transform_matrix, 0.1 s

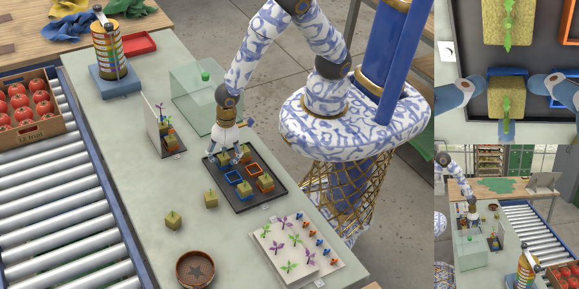R 433 -7 43, 3 0 -100, 48 88 1, 46, tips 0 -31 146, 27 16 147, -26 15 146. Base. Camera 909 907 1105, -32 -64 -70, -90 44 0
matrix: -0.876 0.481 0.029 0.433 0.481 0.877 -0.003 -0.007 -0.027 0.012 -1.000 0.043; gripper: 0.046; thumb: 0.000 -0.031 0.146; index: 0.027 0.016 0.147; middle: -0.026 0.015 0.146
base: 0.000 0.000 0.000

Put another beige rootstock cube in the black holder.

matrix: -0.876 0.481 0.029 0.433 0.481 0.877 -0.003 -0.007 -0.027 0.012 -1.000 0.045; gripper: 0.051; thumb: 0.000 -0.033 0.146; index: 0.029 0.017 0.147; middle: -0.029 0.017 0.146
